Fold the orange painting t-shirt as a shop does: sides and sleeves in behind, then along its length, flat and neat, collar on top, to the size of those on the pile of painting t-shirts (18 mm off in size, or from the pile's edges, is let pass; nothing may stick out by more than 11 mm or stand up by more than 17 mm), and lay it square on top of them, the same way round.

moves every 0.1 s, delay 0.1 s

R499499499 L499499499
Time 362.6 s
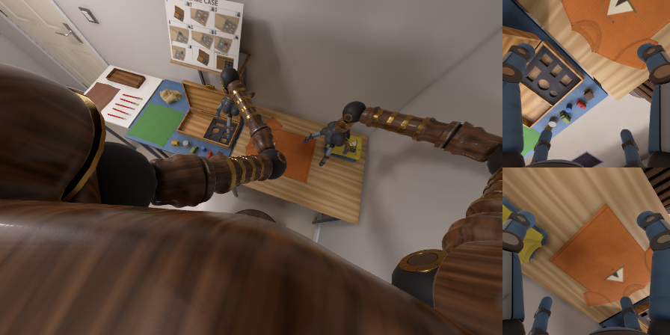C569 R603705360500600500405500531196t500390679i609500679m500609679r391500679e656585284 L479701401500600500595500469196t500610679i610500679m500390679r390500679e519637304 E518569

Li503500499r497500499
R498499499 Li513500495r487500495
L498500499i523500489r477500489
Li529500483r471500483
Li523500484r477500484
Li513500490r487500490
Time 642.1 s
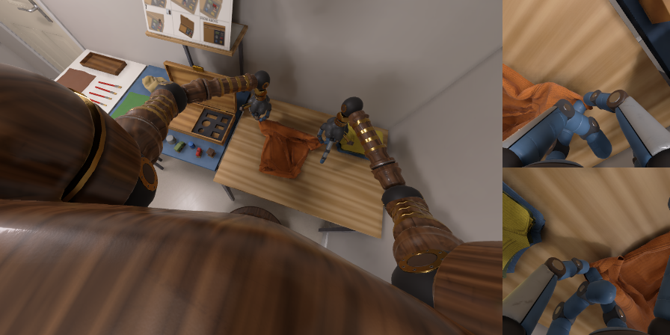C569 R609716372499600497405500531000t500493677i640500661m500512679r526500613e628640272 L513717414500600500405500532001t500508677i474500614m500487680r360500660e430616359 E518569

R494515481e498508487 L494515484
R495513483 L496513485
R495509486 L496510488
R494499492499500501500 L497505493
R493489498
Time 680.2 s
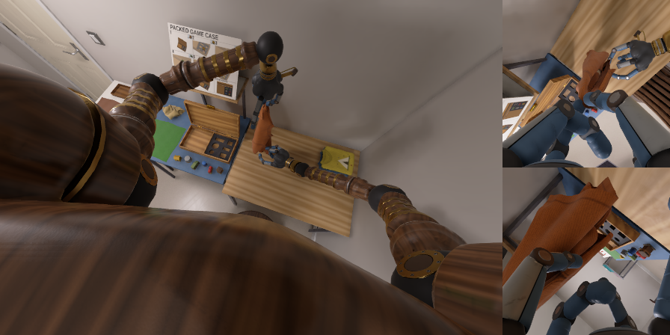C569 R525747374430538560435500424044t500479676i640500661m500542679r526500613e619645274 L520655391505598517590503456001t500507677i474500614m502487679r360500660e416609359 E518569

R500500500500499500500
R500499498
hold
R500499498
hold
R499499499
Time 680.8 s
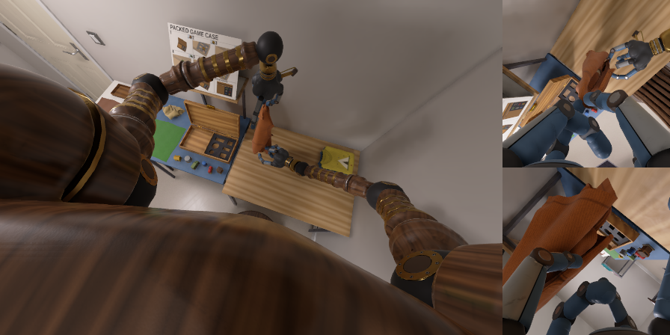C569 R524747375429537560436500423044t500479676i640500661m500542679r526500613e618644277 L520655391505598517590503456001t500507677i474500614m502487679r360500660e416609359 E518569

R496500502
R492500505
R490500506
R489499506
R489499504
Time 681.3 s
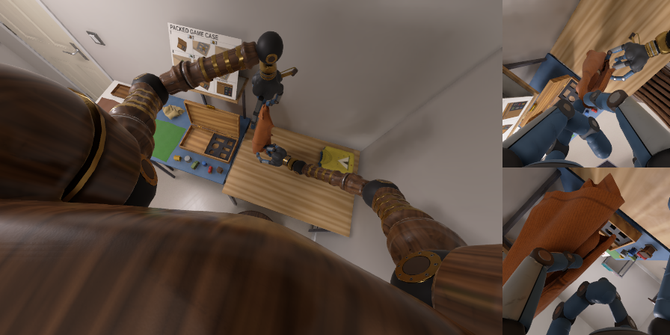C569 R521748377429537559436500423044t500479676i640500661m500542679r526500613e615645279 L520655391505598517590503456001t500507677i474500614m502487679r360500660e416609359 E518569

R487499503
R487499502
R487499501
R489499501
R491499500
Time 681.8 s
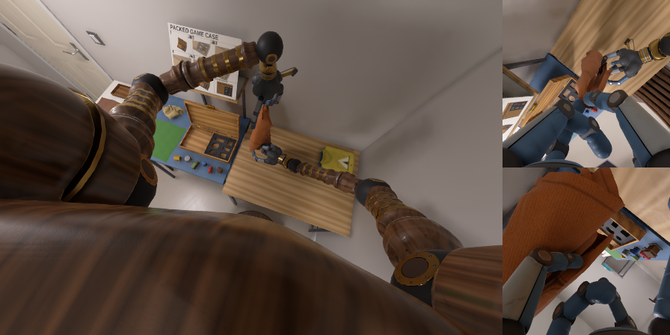C569 R514748380429537559436500423044t500479676i640500661m500542679r526500613e610646280 L520655391505598517590503456001t500507677i474500614m502487679r360500660e416609359 E518569

R494499499
R496498498
R498498498
hold
hold
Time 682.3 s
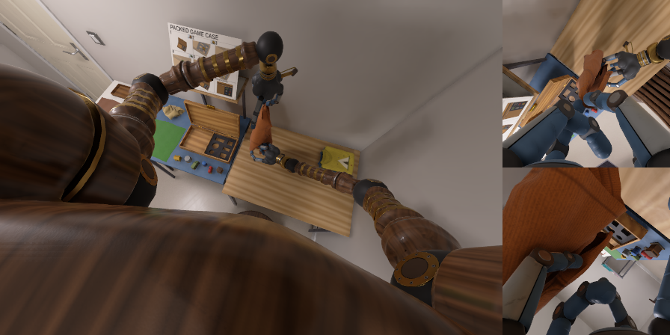C569 R511747380429537560436500423044t500479676i640500661m500542679r526500613e609647280 L520655391505598517590503456001t500507677i474500614m502487679r360500660e416609359 E518569

hold
hold
hold
hold
hold
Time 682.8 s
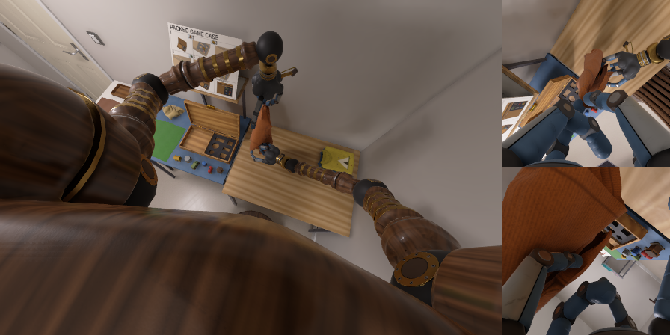C569 R511747380429537560436500423044t500479676i640500661m500542679r526500613e608647280 L520655391505598517590503456001t500507677i474500614m502487679r360500660e416609359 E518569

hold
hold
hold
hold
hold
hold
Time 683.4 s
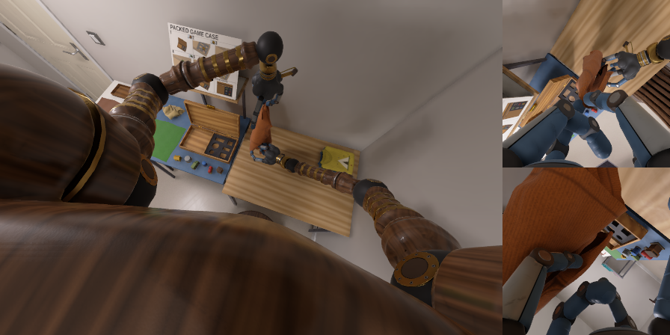C569 R511747380429537560436500423044t500479676i640500661m500542679r526500613e608647280 L520655391505598517590503456001t500507677i474500614m502487679r360500660e416609359 E518569

hold
hold
hold
hold
hold
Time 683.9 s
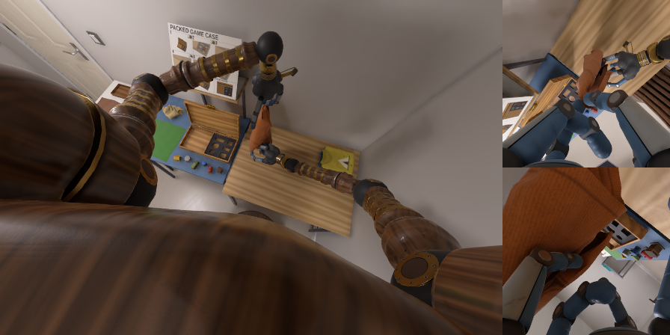C569 R511747380429537560436500423044t500479676i640500661m500542679r526500613e608647280 L520655391505598517590503456001t500507677i474500614m502487679r360500660e416609359 E518569

hold
hold
R498499498500503500500
R496498499500505500500
R495497498500507500500
R495496498501508500500
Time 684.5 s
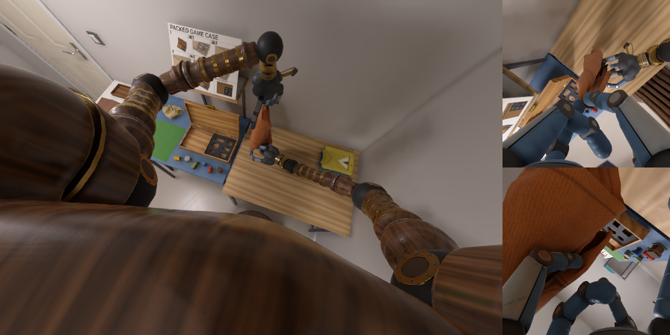C569 R510747380431538562433500426044t500479676i640500661m500542679r526500613e608650276 L520655391505598517590503456001t500507677i474500614m502487679r360500660e416609359 E518569

R494496498501509500500
R493496499500509500500
R493496499500509500500
R494496499500509500500
R495497499500508500500
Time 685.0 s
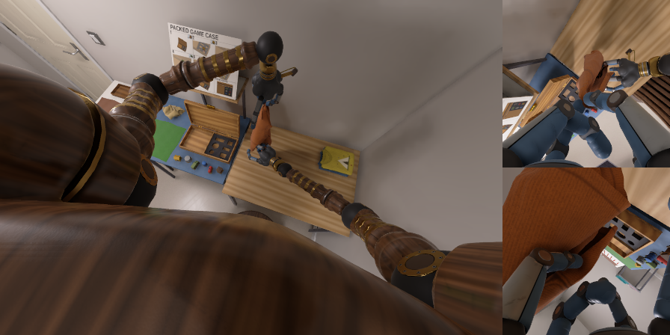C569 R507746381442538572422500437044t500478676i640500661m500542679r526500613e599661259 L520655391505598517590503456001t500507677i474500614m502487679r360500660e416609359 E518569

R496497499500506500500
hold
hold
hold
hold
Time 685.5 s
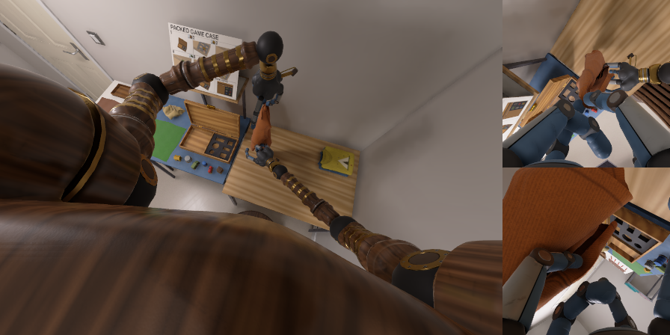C569 R506745381448538577417500444044t500478676i640500661m500542679r526500613e591666250 L520655391505598517590503456001t500507677i474500614m502487679r360500660e417609360 E518569

hold
hold
hold
hold
hold
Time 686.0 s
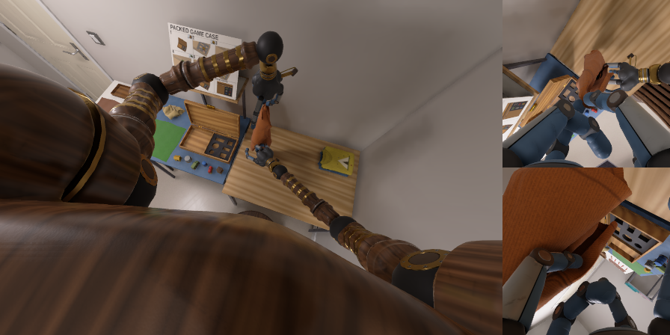C569 R506745381448538577417500444044t500478676i640500661m500542679r526500613e590667249 L520655391505598517590503456001t500507677i474500614m502487679r360500660e417609359 E518569

R501498498
hold
R501499498
hold
R501499498
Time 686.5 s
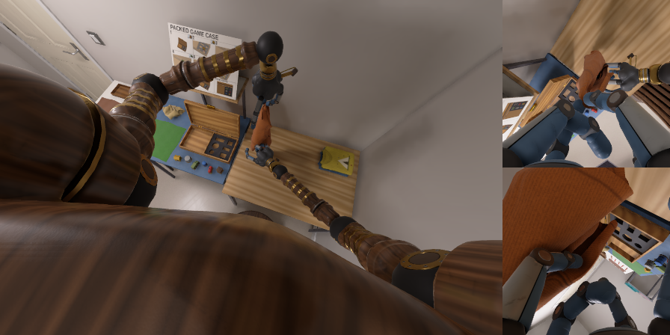C569 R506745381448538577417500444044t500478676i640500661m500542679r526500613e590667249 L520655391505598517590503456001t500507677i474500614m502487679r360500660e417609359 E518569

Rm500495501
hold
Rm500495501
Rm500495501
Rm500495501
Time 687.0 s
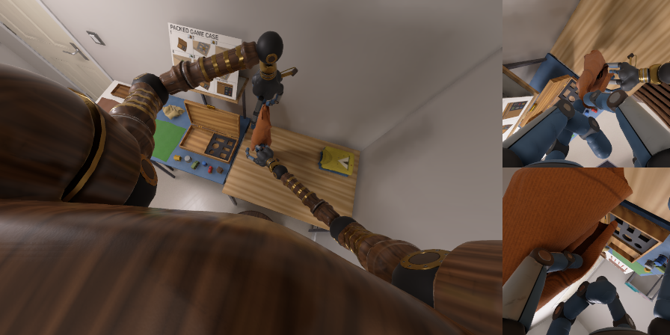C569 R506745381448538577417500444040t500478676i640500661m500538680r526500613e591666249 L520655391505598517590503456001t500507677i474500614m502487679r360500660e417609359 E518569

Rm500495501
Rm500495500
Rm500495500
Rm500494500
Rm500493499
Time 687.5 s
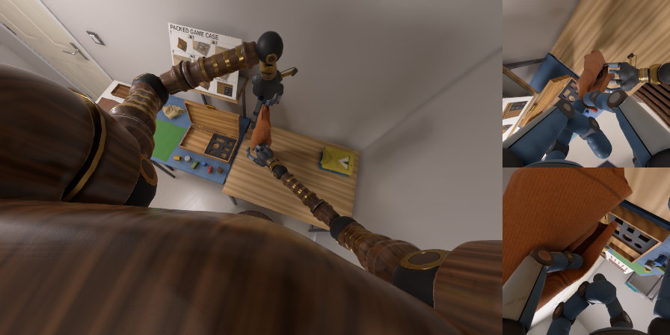C569 R506745381448538577417500444033t500478676i640500661m500531681r526500613e591666249 L520655391505598517590503456001t500507677i474500614m502487679r360500660e417609359 E518569

Rm500492498
Rm500493498
hold
Rt500507501m500495500
Rt500505503m500495500
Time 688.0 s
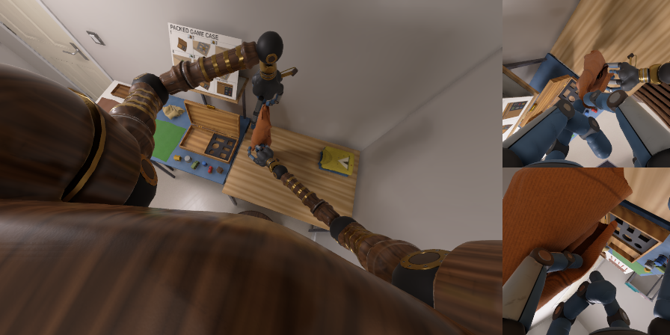C569 R506745381448538577417500444023t500478676i640500661m500521679r526500613e590666249 L520655391505598517590503456001t500507677i474500614m502487679r360500660e417609359 E518569

Rt500505503m500495500
Rt500509499m500493498
Rt500512495m500492497
Rt500512495m500492497
Rt500508496m500492496
